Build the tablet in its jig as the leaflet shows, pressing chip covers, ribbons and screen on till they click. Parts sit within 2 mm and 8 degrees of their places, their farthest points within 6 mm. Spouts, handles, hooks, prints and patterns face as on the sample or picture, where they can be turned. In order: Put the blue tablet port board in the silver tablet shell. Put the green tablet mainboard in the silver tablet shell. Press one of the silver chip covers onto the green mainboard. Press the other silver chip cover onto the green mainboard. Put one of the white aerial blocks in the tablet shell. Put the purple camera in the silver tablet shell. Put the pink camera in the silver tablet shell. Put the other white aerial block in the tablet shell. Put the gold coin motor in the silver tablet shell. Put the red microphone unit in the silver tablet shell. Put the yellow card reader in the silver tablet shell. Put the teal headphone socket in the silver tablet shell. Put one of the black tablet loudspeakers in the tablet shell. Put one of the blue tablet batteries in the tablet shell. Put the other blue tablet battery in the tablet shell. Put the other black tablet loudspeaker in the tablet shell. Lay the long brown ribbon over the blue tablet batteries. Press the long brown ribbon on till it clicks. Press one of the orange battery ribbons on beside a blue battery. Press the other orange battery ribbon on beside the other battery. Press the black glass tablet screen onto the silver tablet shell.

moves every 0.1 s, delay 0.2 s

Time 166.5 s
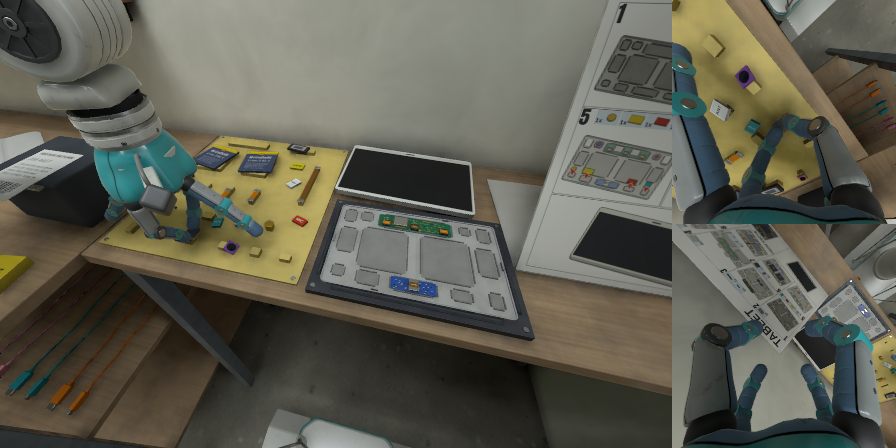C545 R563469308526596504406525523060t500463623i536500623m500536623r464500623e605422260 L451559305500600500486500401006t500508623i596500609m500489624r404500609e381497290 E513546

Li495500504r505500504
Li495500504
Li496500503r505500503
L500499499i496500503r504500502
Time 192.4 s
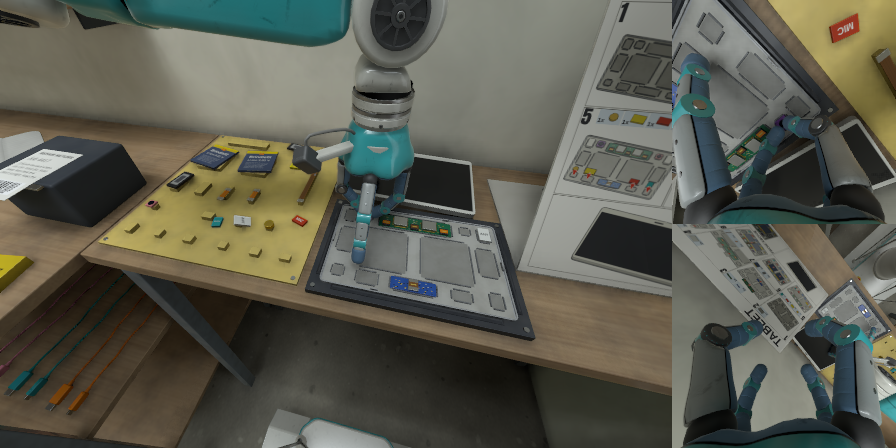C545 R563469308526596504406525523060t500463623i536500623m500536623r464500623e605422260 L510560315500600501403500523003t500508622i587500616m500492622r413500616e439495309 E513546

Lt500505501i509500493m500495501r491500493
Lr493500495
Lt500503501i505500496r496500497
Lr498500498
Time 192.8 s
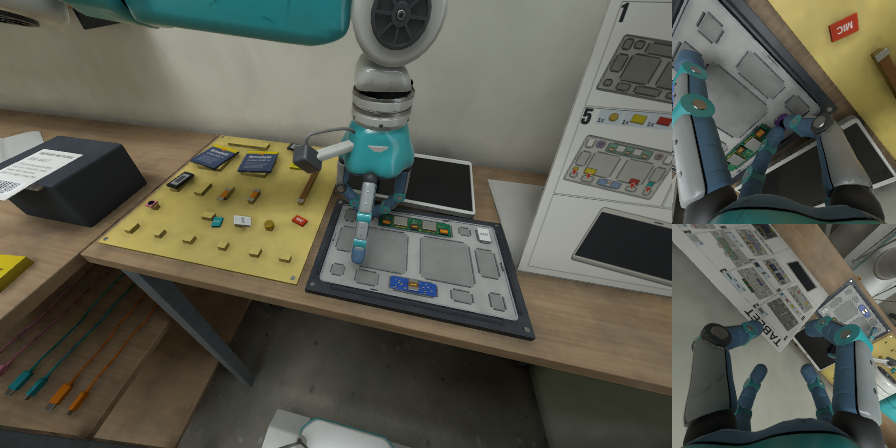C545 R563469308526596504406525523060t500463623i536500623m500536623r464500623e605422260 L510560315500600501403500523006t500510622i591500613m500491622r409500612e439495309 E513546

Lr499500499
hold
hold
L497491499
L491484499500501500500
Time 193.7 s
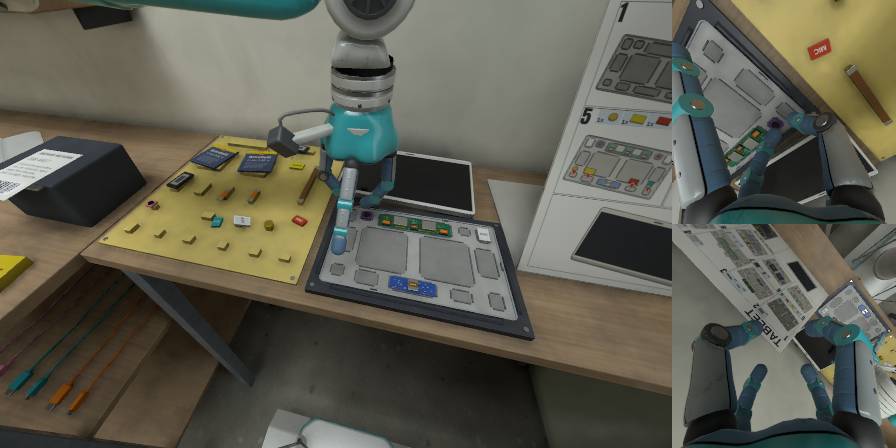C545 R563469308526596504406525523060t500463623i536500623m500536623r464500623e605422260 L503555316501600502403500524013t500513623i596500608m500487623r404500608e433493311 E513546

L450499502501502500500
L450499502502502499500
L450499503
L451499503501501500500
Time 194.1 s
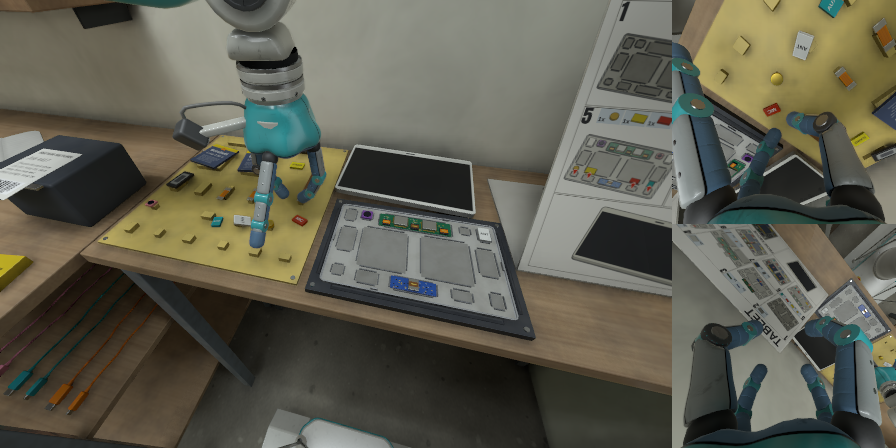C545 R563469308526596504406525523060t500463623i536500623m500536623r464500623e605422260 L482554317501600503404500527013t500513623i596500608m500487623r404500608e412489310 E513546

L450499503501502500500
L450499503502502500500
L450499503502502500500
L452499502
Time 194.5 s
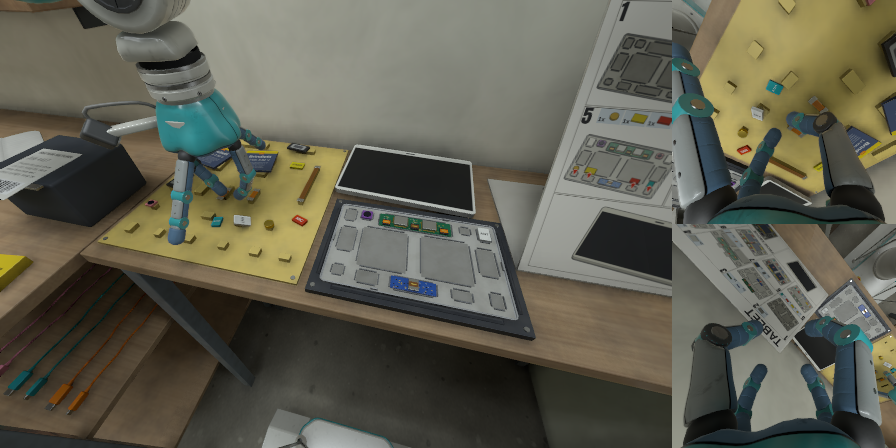C545 R563469308526596504406525523060t500463623i536500623m500536623r464500623e605422260 L459554319502600506405501530013t500513623i596500608m500487623r404500608e391485303 E513546

L453500502501501500500
L457502502502501500500e473482477
L468504502501501500500
L480506501500501500500
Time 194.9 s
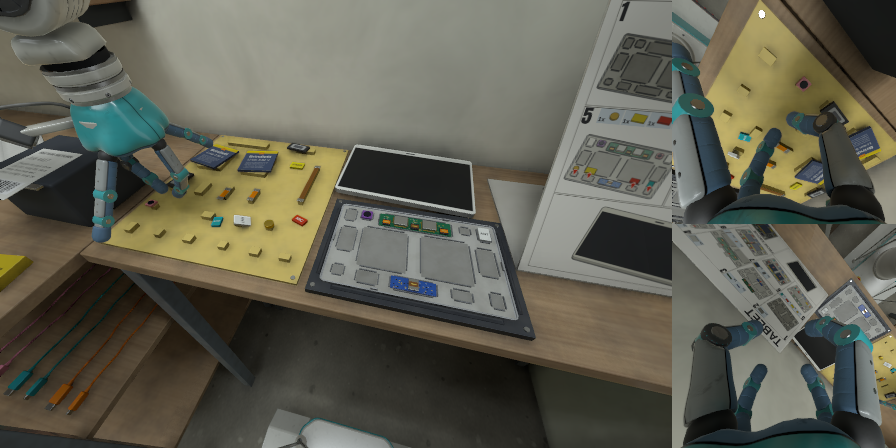C545 R563469308526596504406525523060t500463623i536500623m500536623r464500623e605422260 L438554320503600508405500532013t500513623i596500608m500487623r404500608e375478292 E513546

L490505500
hold
L500498500501500500500
hold
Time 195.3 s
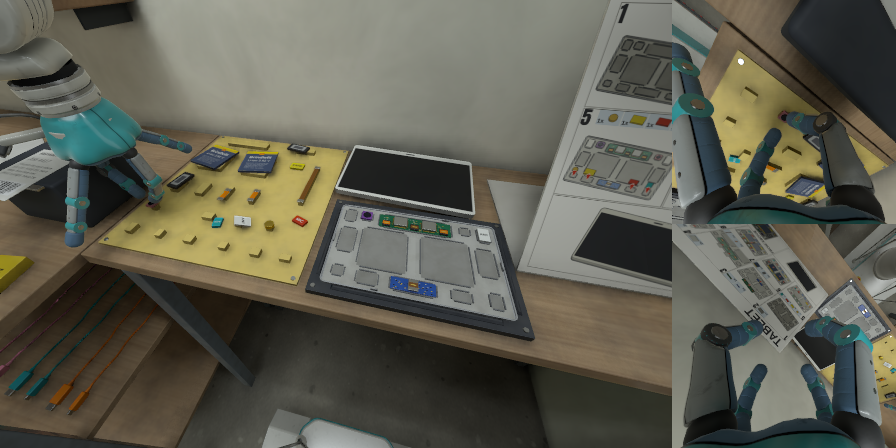C545 R563469308526596504406525523060t500463623i536500623m500536623r464500623e605422260 L431557320503600508406500533013t500513623i596500608m500487623r404500608e370475287 E513546

hold
L500503499500497500500
L500506500500494500500
L500506500500495500500
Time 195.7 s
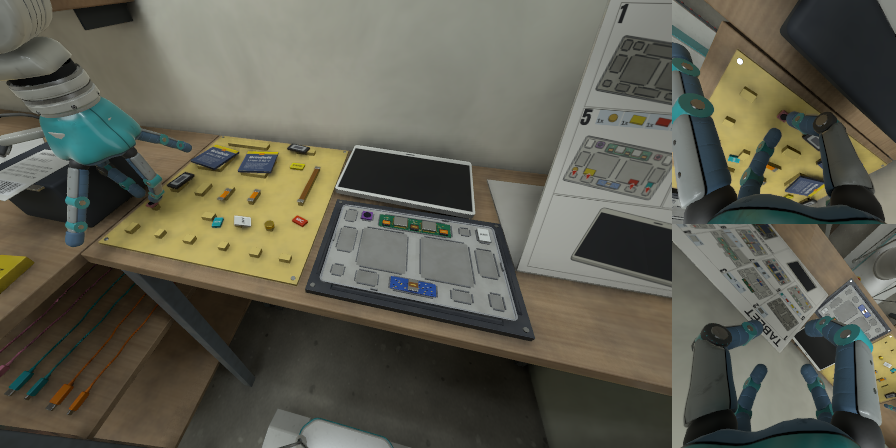C545 R563469308526596504406525523060t500463623i536500623m500536623r464500623e605422260 L431557321503600509405500532013t500513623i596500608m500487623r404500608e369475287 E513546

L500503500
L500501499
hold
hold
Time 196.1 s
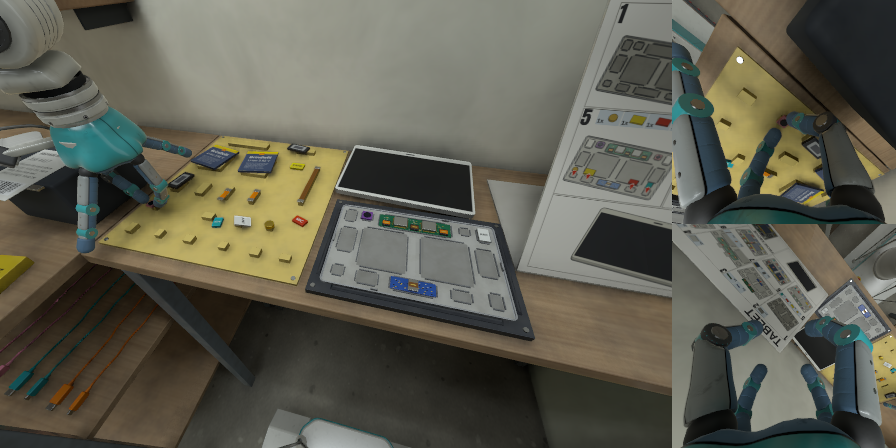C545 R563469308526596504406525523060t500463623i536500623m500536623r464500623e605422260 L431560321503600509404500527013t500513623i596500608m500487623r404500608e370476287 E513546

Lt500496500m500505500
Lt500495500
Lt500495500m500506500
Lt500500499
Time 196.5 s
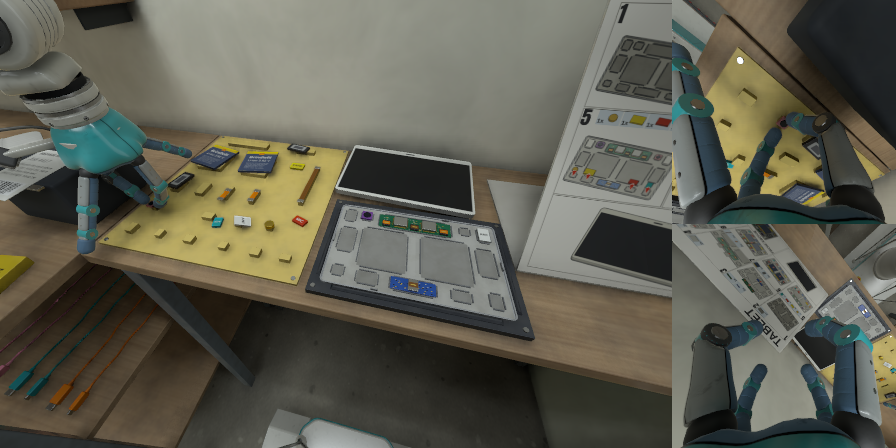C545 R563469308526596504406525523060t500463623i536500623m500536623r464500623e605422260 L431560321503600509404500527010t500511623i596500608m500488624r404500608e370477287 E513546

Lt500497498i499500501m500506497r501500501
Lt500494496i496500503m500510494r505500504
Li494500505
Lt500495498r505500504
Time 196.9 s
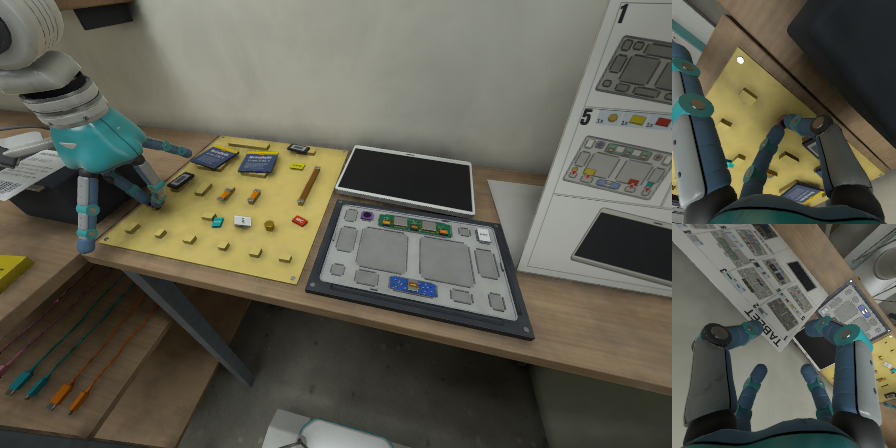C545 R563469308526596504406525523060t500463623i536500623m500536623r464500623e605422260 L431560321503600509404500527003t500509622i596500609m500493623r404500609e370477287 E513546

Lt500497499i495500504r505500504
Lt500499502i505500496m500501502r496500497
Lt500503501
Lt500503501
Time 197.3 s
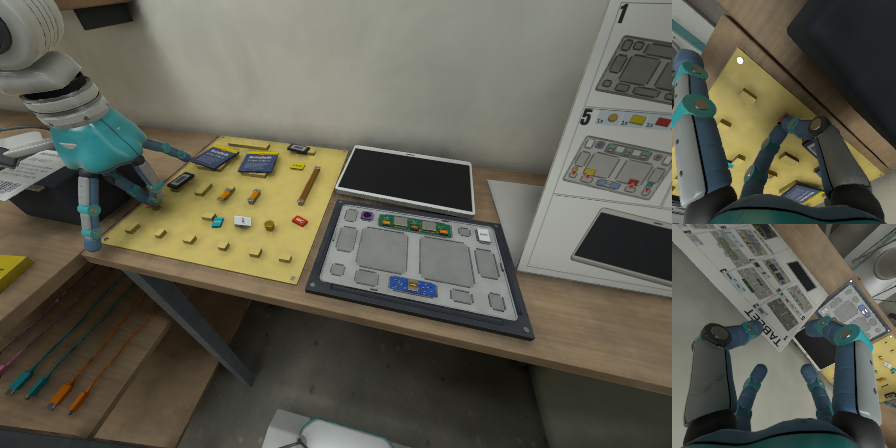C545 R563469308526596504406525523060t500463623i536500623m500536623r464500623e605422260 L431560321503600509404500527000t500506622i590500614m500496621r410500613e370477287 E513546

Lt500498499i502500498m500503498r499500499
Lt500493497i497500502m500507495r502500502
Li495500504r505500504
Lt500495498i495500504m500503498r505500504
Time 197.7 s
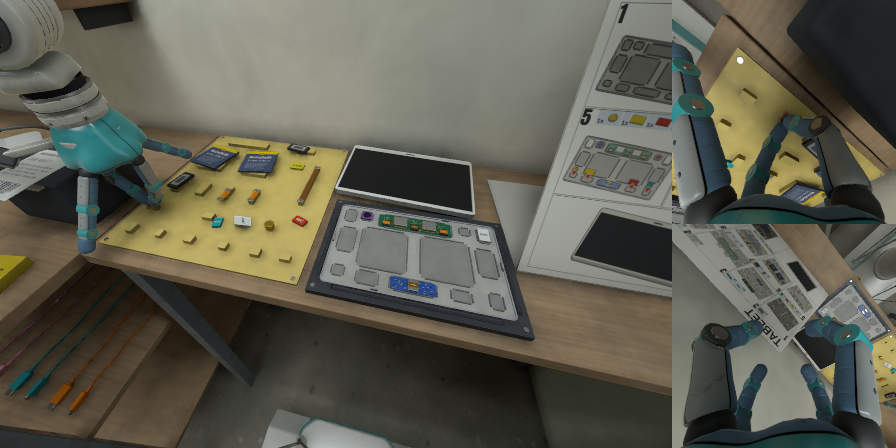C545 R563469308526596504406525523060t500463623i536500623m500536623r464500623e605422260 L431560321503600509404500527000t500507623i596500609m500497622r405500610e370477287 E513546

Lt500497499i495500504r505500504
Li495500504m500502499r504500503
L500498499t500498498i497500502m500501499r502500501
L500496499t500502499i502500498m500496500r497500498
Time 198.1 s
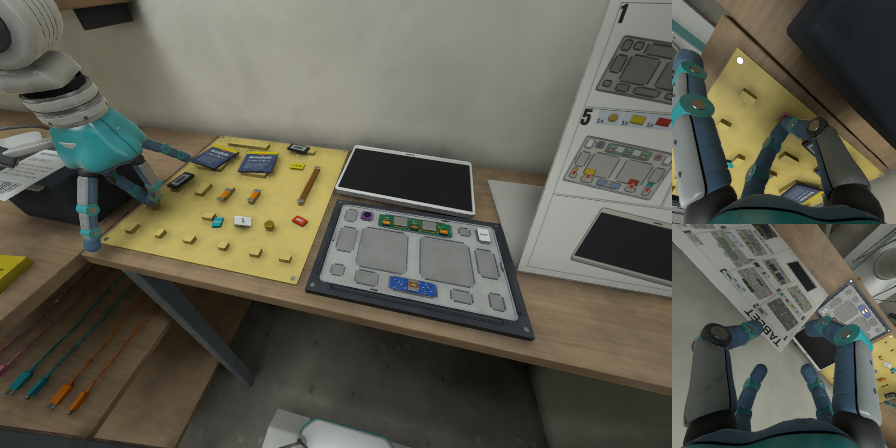C545 R563469308526596504406525523060t500463623i536500623m500536623r464500623e605422260 L431560321503600509404500527000t500506623i590500614m500498621r410500614e370477287 E513546

L500493499t500505500i507500494m500492501r493500494
L499491499t500506501i508500493m500491502r492500494
L499492499t500505501i506500495
Li503500498
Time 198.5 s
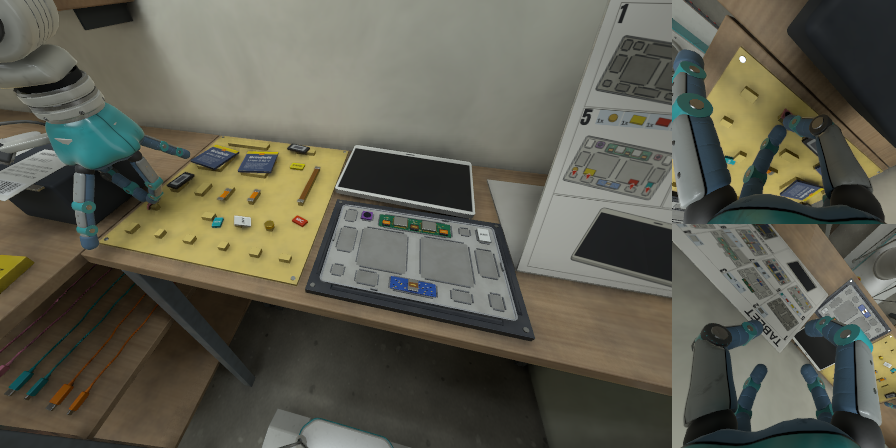C545 R563469308526596504406525523060t500463623i536500623m500536623r464500623e605422260 L431558321503600509404500527003t500509622i592500612m500493622r407500611e370476287 E513546

Lm500498500r497500497
hold
Lt500499500m500501500r498500498
L500498501499497498500t500498499m500502499
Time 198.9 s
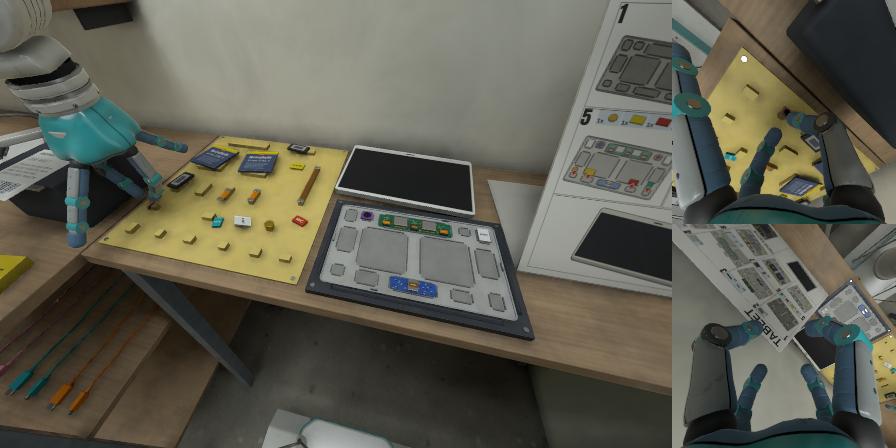C545 R563469308526596504406525523060t500463623i536500623m500536623r464500623e605422260 L431557321503600509404500527012t500513623i597500608m500487623r405500610e369475287 E513546

L501498505497491495500t500495498i499500501m500507497r499500499
L501498507496487493500t500496500i500500499m500504500r498500498
L501498507495487492500t500498499i499500500m500504498
L501500507495487492500t500494497i498500502m500508496r501500500
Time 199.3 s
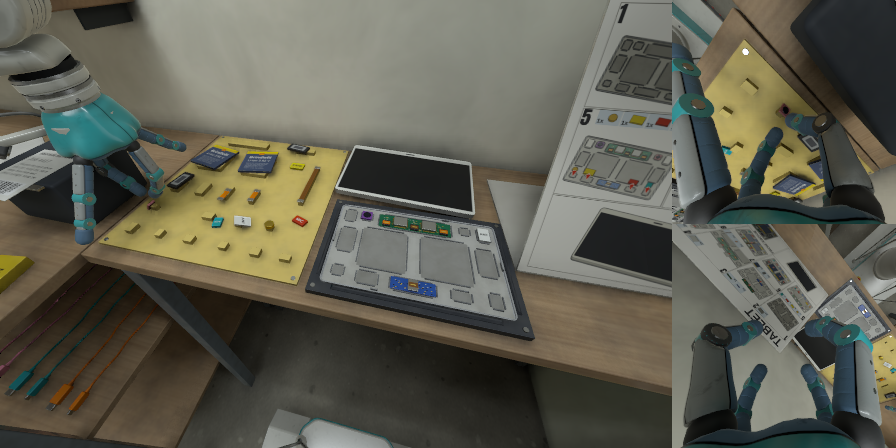C545 R563469308526596504406525523060t500463623i536500623m500536623r464500623e605422260 L431557322507600506402505518006t500510622i596500609m500491622r406500611e369475286 E513546

L501502506495488493500t500499500i502500498m500501500r498500498
L501502503497492496500t500496499i502500498m500505498r499500499
Lt500494497i499500501m500509495r501500500
L500499500t500501500i503500497m500500501r496500496
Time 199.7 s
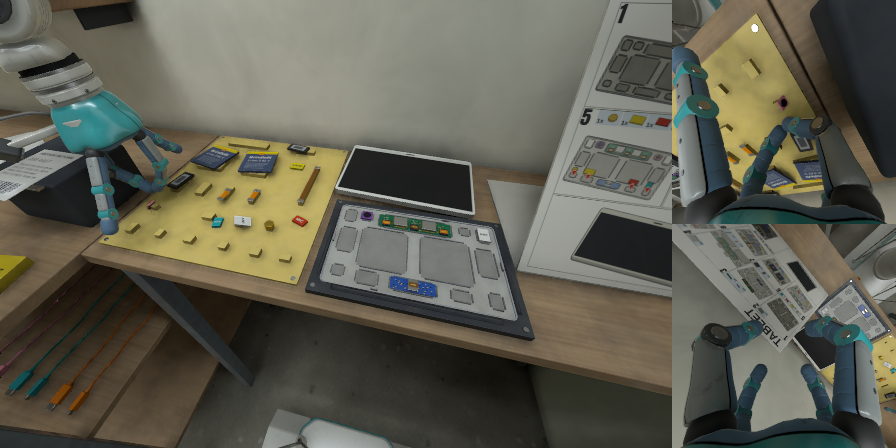C545 R563469308526596504406525523060t500463623i536500623m500536623r464500623e605422260 L432557325517599501401517499000t500507621i593500611m500495621r408500612e369475286 E513546

L500498500500500500500t500501500i502500498m500500501r497500497
Lt500501501i504500496m500498501r494500495
L500499499t500497499i502500498m500504498r496500497
L500502499t500493496i499500500m500509494r499500500
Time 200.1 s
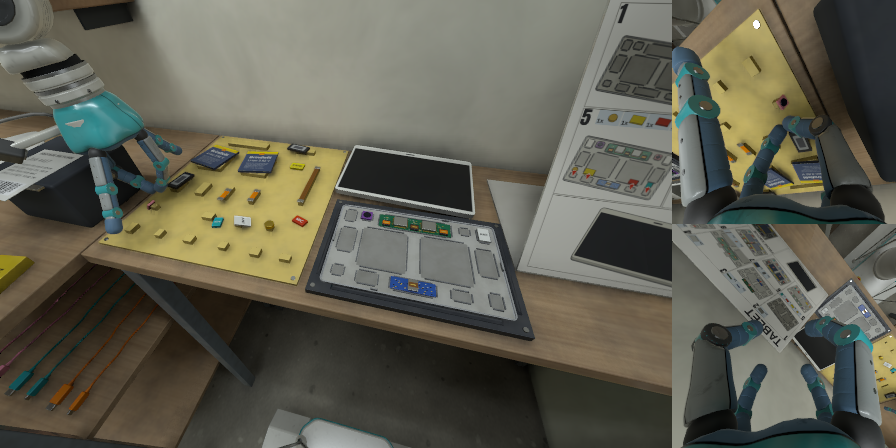C545 R563469308526596504406525523060t500463623i536500623m500536623r464500623e605422260 L432557325517599501402517498000t500507622i592500612m500495621r409500613e369476286 E513546

L500505498t500501501i503500497m500497502r497500497
L500506499i504500497r497500497
L500505499i504500496
L499503498
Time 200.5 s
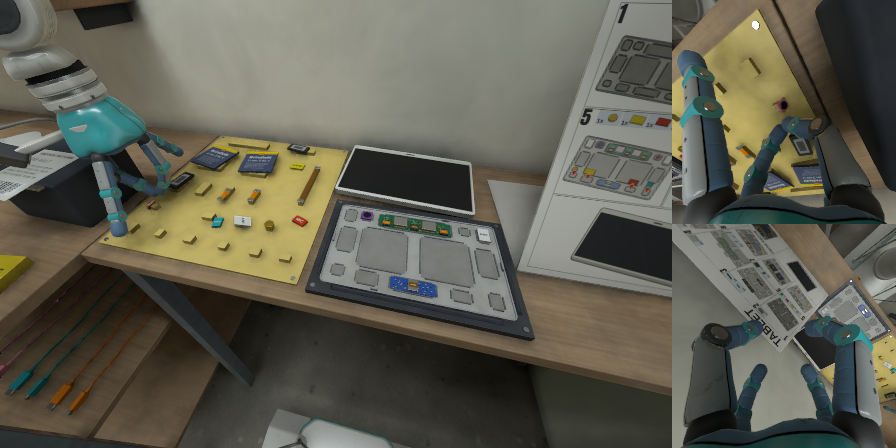C545 R563469308526596504406525523060t500463623i536500623m500536623r464500623e605422260 L432559325517599501402517498000t500507622i590500614m500495621r407500611e369477286 E513546

L498500495i503500497
L498498492i502500498
L498498491500500499500
L498499492
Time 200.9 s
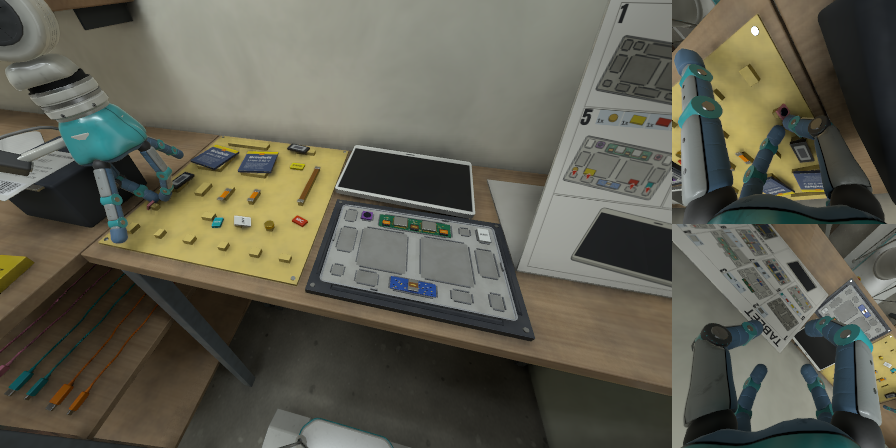C545 R563469308526596504406525523060t500463623i536500623m500536623r464500623e605422260 L431561324517599501401517498002t500508623i591500613m500492623r404500608e369477285 E513546

L498499492i504500497
L498499492
L498499492
L499498494i503500497
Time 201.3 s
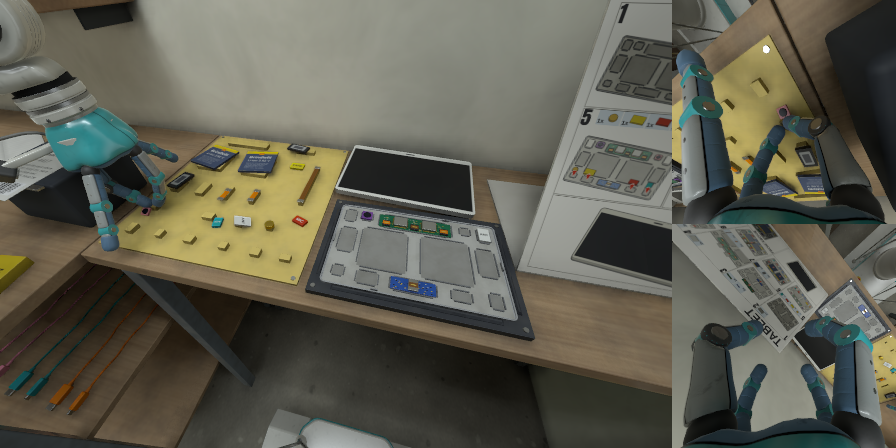C545 R563469308526596504406525523060t500463623i536500623m500536623r464500623e605422260 L431560320518598501402518498002t500508623i591500613m500492623r404500608e367476284 E513546

L500496498t500501500i503500497m500499500
L500493500t500503500i503500497m500497500
L500490499t500501500i502500498m500499500
L499490495t500505500m500494500
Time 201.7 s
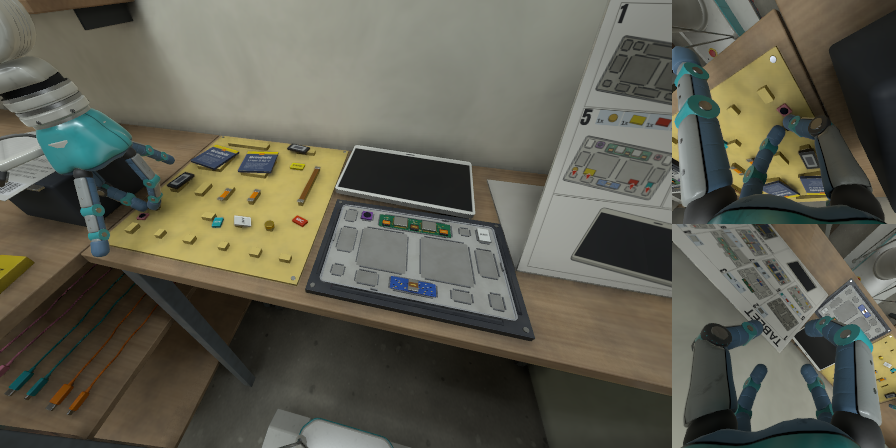C545 R563469308526596504406525523060t500463623i536500623m500536623r464500623e605422260 L430560319518598501402518498003t500508623i593500612m500492623r404500608e366476283 E513546

L498494491
L498498492i502500498
L499499496i504500496
hold
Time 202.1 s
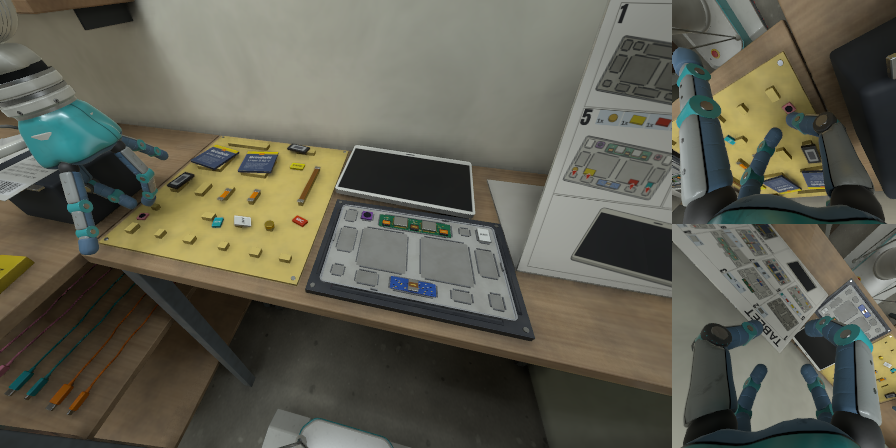C545 R563469308526596504406525523060t500463623i536500623m500536623r464500623e605422260 L430557316518598501402518498012t500513623i592500612m500487623r404500608e365473281 E513546

hold
L498498499503502507500t500499500m500501500
L497499498506504513500t500496498i503500497m500506497r502500502
L498502498506504512500t500501500i504500496m500501500r499500500
L499506500504502509500t500500501
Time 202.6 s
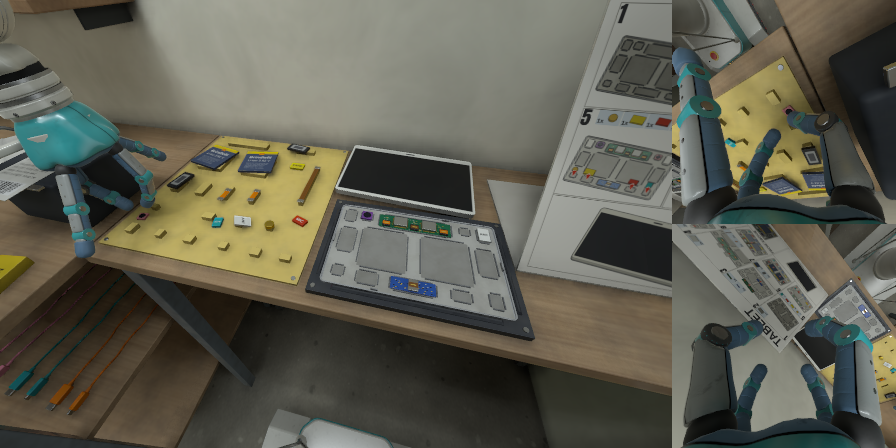C545 R563469308526596504406525523060t500463623i536500623m500536623r464500623e605422260 L429557316514599502401514499015t500514623i592500612m500486623r404500608e365473281 E513546

L499505500502501505500
hold
hold
hold
